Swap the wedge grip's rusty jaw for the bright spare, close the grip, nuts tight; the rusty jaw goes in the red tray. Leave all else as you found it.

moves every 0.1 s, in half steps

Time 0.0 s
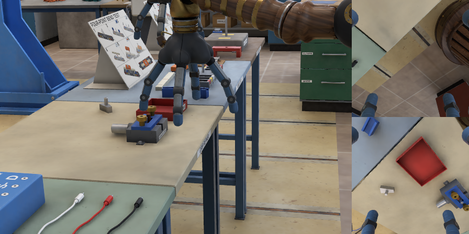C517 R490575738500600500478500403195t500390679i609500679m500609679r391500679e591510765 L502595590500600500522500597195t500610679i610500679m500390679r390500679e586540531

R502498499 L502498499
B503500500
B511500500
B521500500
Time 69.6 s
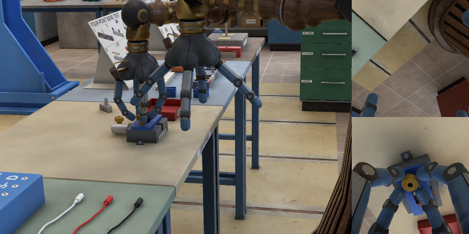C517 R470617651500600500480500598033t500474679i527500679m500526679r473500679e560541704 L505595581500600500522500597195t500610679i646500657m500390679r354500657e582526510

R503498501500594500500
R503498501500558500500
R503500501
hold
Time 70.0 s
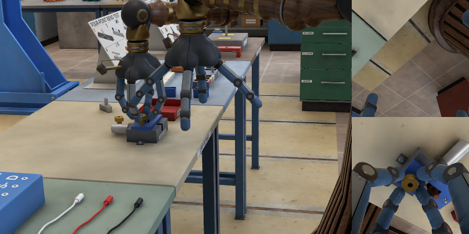C517 R470617651500600500534500594033t500474679i527500679m500526679r473500679e561542702 L505595581500600500522500597195t500610679i646500657m500390679r354500657e582526510

hold
hold
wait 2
R503500501
hold
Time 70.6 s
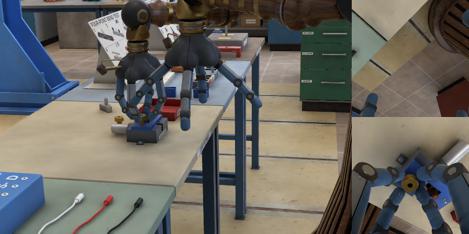C517 R470617651500600500534500594033t500474679i527500679m500526679r473500679e561542702 L505595581500600500522500597195t500610679i646500657m500390679r354500657e582526510

hold
hold
Rt500506500i496500500m500495500r506500500
R503498501500498500500
R503498501500494500500t500506499i495500500m500495500r506500499
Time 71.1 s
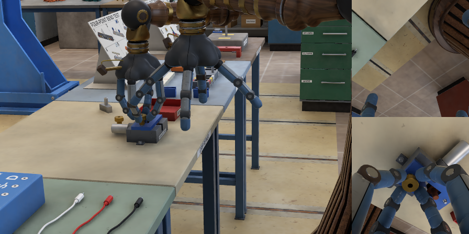C517 R470618651500600500533500594026t500478679i525500679m500523679r477500679e561542702 L505595581500600500522500597195t500610679i646500657m500390679r354500657e582526510

R503498501500490500500t500501499i495500500m500495500r506500499
R503498501500474500500i495500500m500499500r501500500
R503498503500452500500t500502499i499500499m500498499r502500499e489496512
R503500501500428500500t500507497i494499496m501492496r508501496
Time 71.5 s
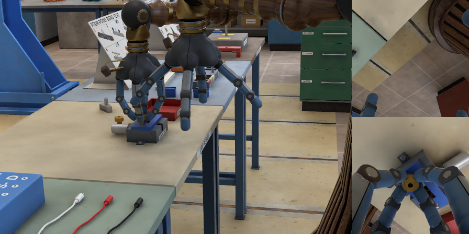C517 R470617651500600500505500600024t500478679i522500679m499521679r479499679e560542703 L505595581500600500522500597195t500610679i646500657m500390679r354500657e582526510

R503500501500410500500t500511496i488499493m501486493r514501493
R501498502500400500500t500512494i484499491m500483491r517501491e482490523
R501498502500398500500r516500491
R501498502500400500500
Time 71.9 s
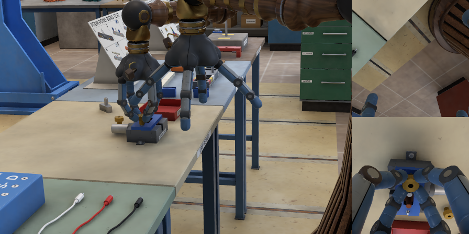C517 R470618651500600501435499576021t500480679i521500678m500520679r480500679e558540707 L505595581500600500522500597195t500610679i646500657m500390679r354500657e582526510

R501496502498400501500e479486526
R501496502497398499500i485500492
R501496502499396498500
R503496501500394500500e470480529
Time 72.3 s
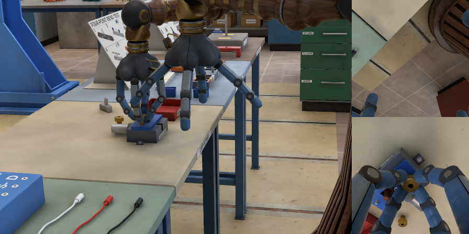C517 R470618651500600500400500508021t500480679i521501678m500520679r480500679e554537713 L505595581500600500522500597195t500610679i646500657m500390679r354500657e582526510

R503496501500394500500
R503496501500394500500
R503498501499394498500e462472530
R503496501499394498500
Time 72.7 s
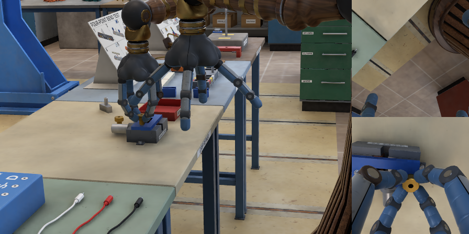C517 R470618651500600500419500441021t500480679i521501678m500520679r480500679e547533720 L505595581500600500522500597195t500610679i646500657m500390679r354500657e582526510

R503496501499394498500
R503496501499394498500e458464527
R503496501500394500500
R503496501500394500500
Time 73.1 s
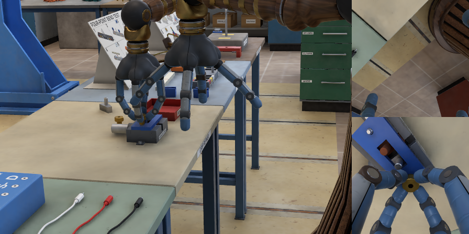C517 R469617651500600501497501400021t500480679i521501678m500520679r480500679e539526726 L505595581500600500522500597195t500610679i646500657m500390679r354500657e582526510

R503496501499394498500e458458519
R503496501499394498500
R503496501499394498500
R503496501499396498500e462456511
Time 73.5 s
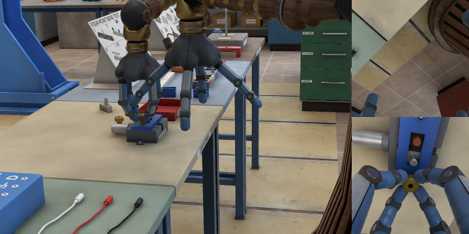C517 R469617651500600501563500423021t500480679i521501678m500520679r480500679e531517730 L505595581500600500522500597195t500610679i646500657m500390679r354500657e582526510

R503496503500396500500
R503496503500394500500
R503496503499394498500
R503496503499396498500e464456500
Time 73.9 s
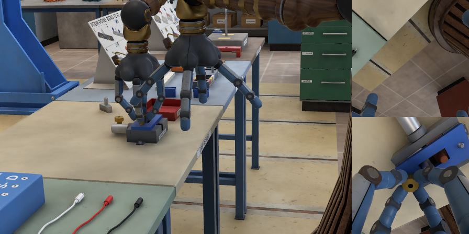C517 R470617651500600501600500502021t500480679i521500678m500520679r480500679e523508731 L505595581500600500522500597195t500610679i646500657m500390679r354500657e582526510

R503496503500398500500
R503496501500426500500
R503496501500468500500
hold
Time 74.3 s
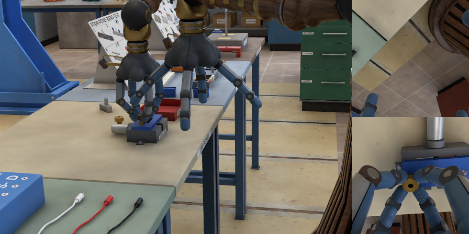C517 R470617651500600501590500544021t500480679i521500678m500520679r480500679e518502731 L505595581500600500522500597195t500610679i646500657m500390679r354500657e582526510

Rt500509495i488500494m500486492r513500493
Rt500508496i490500495m500488493r511500494
R503498503t500504498i495500498m500494497r505500497
R501498504500502500500t500501500i499500500m500500501r501500500
R503498503500510500500t500499500i501500500m500501500r499500500
R503500501500522500500t500499500i502500500m500501500r499500500
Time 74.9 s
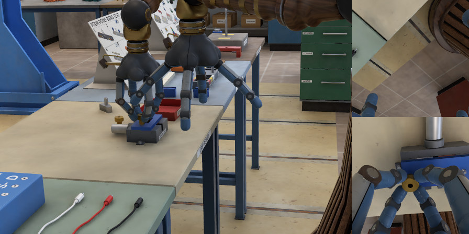C517 R470617651500600501591500541024t500478679i522500679m500522680r478500679e519502731 L505595581500600500522500597195t500610679i646500657m500390679r354500657e582526510

R503500501500546500500t500498499i502500499m500502499r498500499
R501500502500576500500t500497499i503500499m500503499r497500499e518524498
R503498501500594500500t500496500i503500500m500504500r497500500
R503498501501600502500i501500500
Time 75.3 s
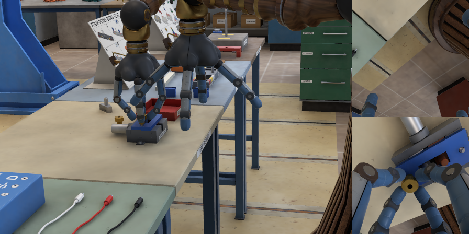C517 R470617651501600500600499490030t500475679i525500678m500524678r475500679e523508731 L505595581500600500522500597195t500610679i646500657m500390679r354500657e582526510

R503500501501600502500t500499500r498500500
R503500501500600500500i501500501
R502498499500600500500m500501500e530534488
R502498499501600502500
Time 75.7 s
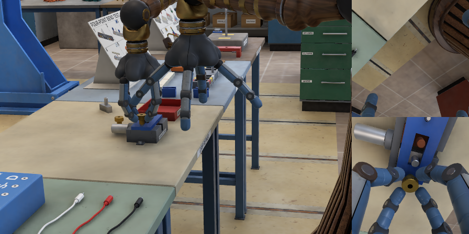C517 R470617651501600500572499430032t500474679i526500678m500526679r474500679e531516730 L505595581500600500522500597195t500610679i646500657m500390679r354500657e582526510

R503500501501600502500i501500500
R504500501500600500500e532534483
R503498501500600500500
R501498502501600502500
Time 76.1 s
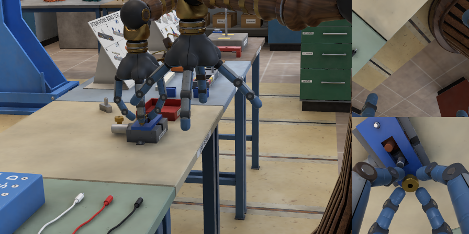C517 R470617651501600499493499400033t500474679i527500679m500527679r474500679e538524726 L505595581500600500522500597195t500610679i646500657m500390679r354500657e582526510

R503500501501600502500
R503500501500600500500e529528473
R504500501502600499500
R503498501503598501500
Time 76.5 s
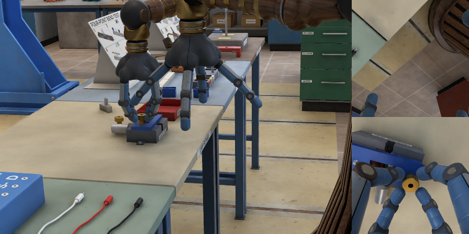C517 R469617651501600499432500426033t500474679i527500679m500527679r474500679e546531721 L505595581500600500522500597195t500610679i646500657m500390679r354500657e582526510

R503500501501598502500
R503498501501600502500e524520473
R504498501501600502500
R503498501501600502500
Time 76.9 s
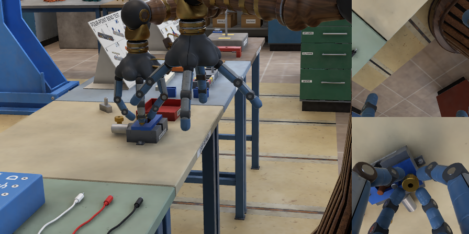C517 R470617651500600500400500503033t500474679i527500679m500527679r473500679e552537714 L505595581500600500522500597195t500610679i646500657m500390679r354500657e582526510

R503500501500600500500
R502500499500600500500e513508476
R503500501501600502500
R501498502501600502500
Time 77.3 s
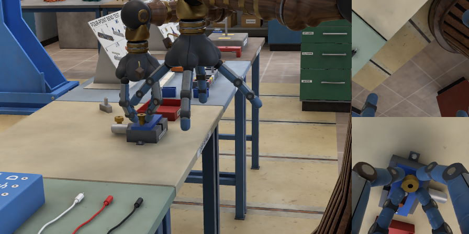C517 R469617651500600500430500572033t500474679i527500679m500527679r473500679e557540708 L505595581500600500522500597195t500610679i646500657m500390679r354500657e582526510

R504498501500572500500
R503498501501532502500
hold
hold
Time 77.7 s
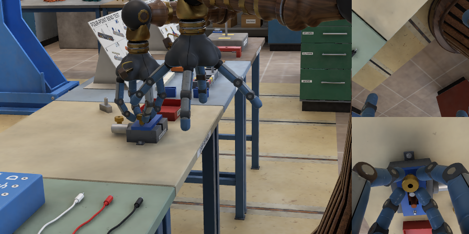C517 R470618651500600500458500591033t500474679i527500679m500527679r473500679e559541706 L505595581500600500522500597195t500610679i646500657m500390679r354500657e582526510

R503498501500498500500m500499500
Rt500505500i495500500m500495500r504500500
R503498501500496500500
R503498501500494500500t500505500i495500500m500495500r504500500
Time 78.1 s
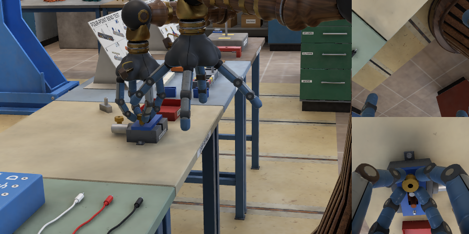C517 R470617651500600500457500590026t500477679i524500679m500523679r476500679e559541706 L505595581500600500522500597195t500610679i646500657m500390679r354500657e582526510

R503498501500490500500i495500500m500495500r505500500
R503498501500472500500t500499500i498500500m500494500r505500500
R503498501500452500500t500501499m500498499r501500500e486492515
R503500501500430500500t500506497i492500496m501493495r506500496
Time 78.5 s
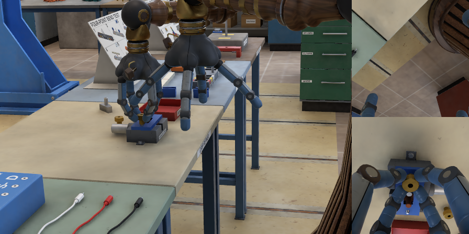C517 R470617651500600500439500579024t500477679i522501680m499521680r479500680e558540707 L505595581500600500522500597195t500610679i646500657m500390679r354500657e582526510

R503500501500412500500t500510495i486499492m501487492r512500493
R503498501500404500500t500512494i483499490m501482490r516501491e477486525
R503498501500402500500m501483491
R503496501499402498500r515500492
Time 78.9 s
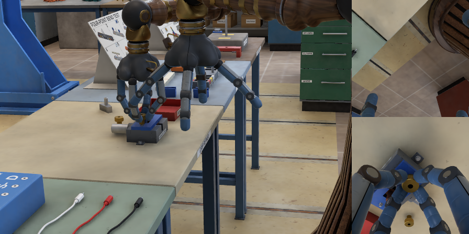C517 R470618651499600500402499520021t500480678i520500678m500520679r480500678e554538713 L505595581500600500522500597195t500610679i646500657m500390679r354500657e582526510

R503496501499402498500i484499492e467478528
R503496501500402500500
R503496501500404500500
R503496501499404498500e463472527
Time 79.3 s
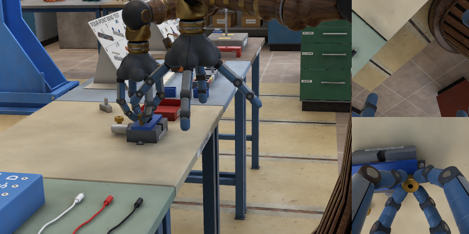C517 R470618651499600500414500448021t500480678i520500679m500520679r480500678e548534719 L505595581500600500522500597195t500610679i646500657m500390679r354500657e582526510

R503496501499402498500
R503496501499402498500
R503496501500402500500e462464524
R503496501500402500500
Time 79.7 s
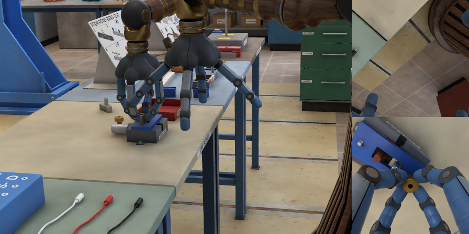C517 R470617651500600500473500404021t500480678i520500679m500520679r480500678e541527725 L505595581500600500522500597195t500610679i646500657m500390679r354500657e582526510

R503496503499404498500
R503496501499404498500
R503496501500402500500e462460517
R503494503500402500500
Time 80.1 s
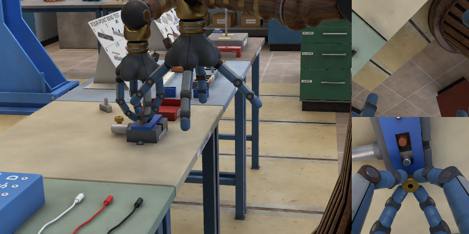C517 R470617651500600501545501411021t500480678i521500679m500520679r480500678e533519729 L505595581500600500522500597195t500610679i646500657m500390679r354500657e582526510

R501494504499402498500
R503496501499404498500
R503496501500404500500e464460506
R503496501498402501500
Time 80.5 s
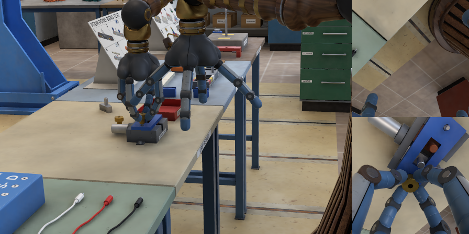C517 R470617651500600501590500456021t500480678i521500679m500520679r480500678e525510731 L505595581500600500522500597195t500610679i646500657m500390679r354500657e582526510

R503496501499402498500
R501496502499404498500i483501491m499484492
R501494502500410500500
R503496501500444500500e482474498
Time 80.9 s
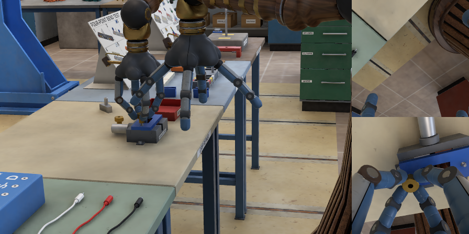C517 R470617651500600501593500536021t500480678i521500679m500520679r480500678e519503732 L505595581500600500522500597195t500610679i646500657m500390679r354500657e582526510

hold
R503498501498498501500
hold
Rm500484491r514498492
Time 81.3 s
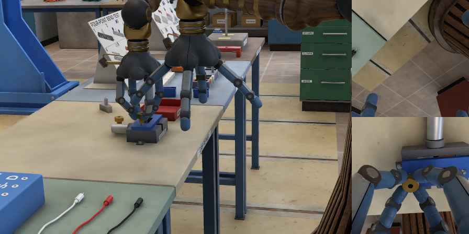C517 R470617651500600500590500544021t500480678i521500679m500520679r480500678e518501732 L505595581500600500522500597195t500610679i646500657m500390679r354500657e582526510

R503496501
R503482501
R501466497500506500500
R502468480500534500500
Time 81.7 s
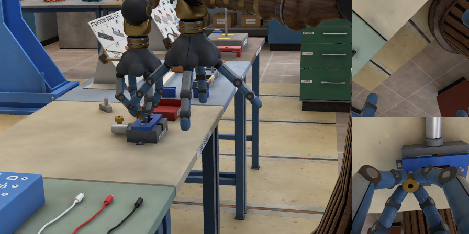C517 R470613651500600500591500542021t500480678i521500679m500520679r480500678e518500733 L505595581500600500522500597195t500610679i646500657m500390679r354500657e582526510

R504480456500564500500
R506494439502584499500
R506508430500594500500e505536433
R506524430500596500500
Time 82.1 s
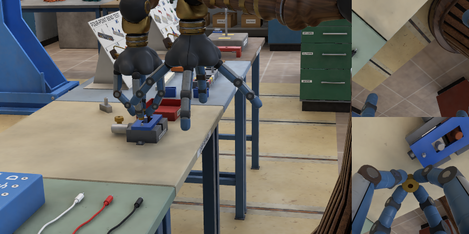C517 R470612638500600500599500485021t500480678i521500679m500520679r480500678e519506723 L505595581500600500522500597195t500610679i646500657m500390679r354500657e582526510

R504534437500596500500
R505548454501596502500
R504558469499592503500
R505558484499568503500
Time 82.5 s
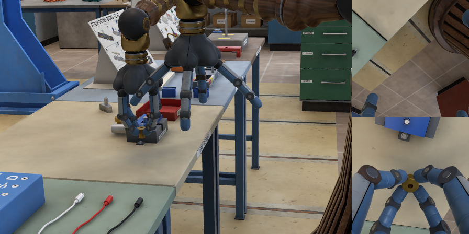C517 R470620628501600501570499429021t500480678i521500679m500520679r480500678e525516709 L505595581500600500522500597195t500610679i646500657m500390679r354500657e582526510

R503550497501540502500
R501534502499518504500e505506484
R501520502e501502491
R501506502499500503500
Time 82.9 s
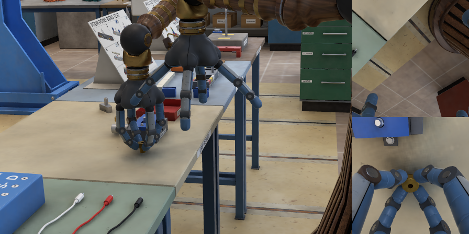C517 R470631627500600500548500412021t500480678i521500679m500520679r480500678e527519704 L505595581500600500522500597195t500610679i646500657m500390679r354500657e582526510

hold
R503500501500500500500
R503500501
hold
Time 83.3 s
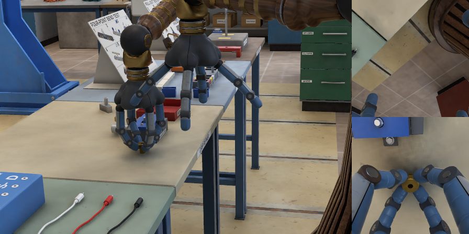C517 R470631627500600500548500412020t500480678i521500679m500520679r480500678e527519704 L505595581500600500522500597195t500610679i646500657m500390679r354500657e582526510

Rt500508496i487500493m499488494r510499495 Lt500497500m500503500
Rt500503499i495500498m500496498r504500498 Lt500491500m500508500
R503498501500502500500t500499500i501500500m500501500r499500500 Lt500488500m500512500
R503498501500504500500t500499500i501500500m500501500r499500500 Lt500490500m500511500
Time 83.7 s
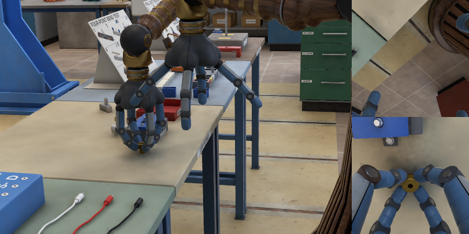C517 R470631626500600500547500412024t500478679i522500679m500521679r478500678e527519704 L505595581500600500522500597177t500598679i646500657m500401679r354500657e582526510

Rt500498500i502500500m500501500r499500500 Lt500493500m500511500
R503498501500502500500t500498500i502500500m500502500r498500500 Lt500495500m500511500
R503494501500504500500t500494500i506500500m500507500r494500500 Lt500495500m500504500
R503480501t500490500i511500500m500512500r489500500 Lt500494500m500504500
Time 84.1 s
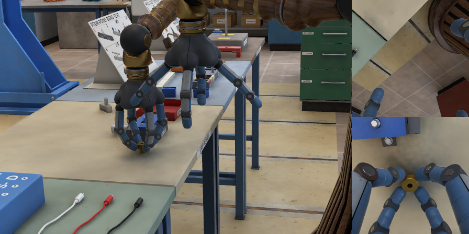C517 R471630626501600500545500411033t500473679i526500679m500526679r474500678e527519704 L505595581500600500522500597160t500591679i646500657m500411679r354500657e582526510

R503464503m500510500 Lt500501500i500500501m500506500r500500501
R502446506498506501500 Lt500486501i497500503m500529499r503500503
R505434513500514500500 Lt500499500i500500501m500501500r500500501
R509426539500526500500e504496556 Lt500498499m500498500
